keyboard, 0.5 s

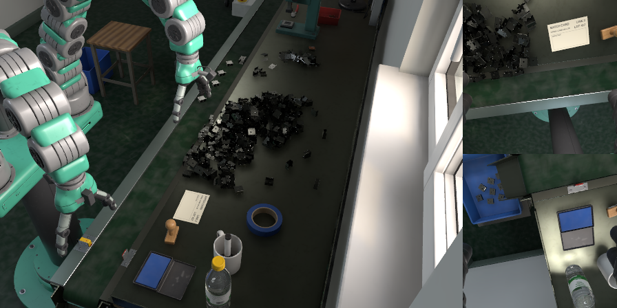R -303 764 568, 0 100 0, 48 0 88, 126, tips 0 -75 146, 12 74 147, -12 74 147. L -99 738 986, 2 100 -3, -50 -1 -87, 126, tips 0 75 145, 12 -74 147, -12 -74 147. Camera 1072, 2 69 73, 100 -2 0

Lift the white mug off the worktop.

L> d19 f29 s59 k10 e8 l8
